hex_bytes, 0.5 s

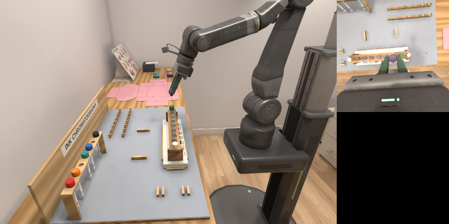R 9 305 802, -38 93 0, -3 -2 100, 22. Base. Camera 539, -1 46 89, 100 3 0

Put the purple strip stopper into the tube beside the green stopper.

6F87F8A7E7DA7FE7F0FEE800800800
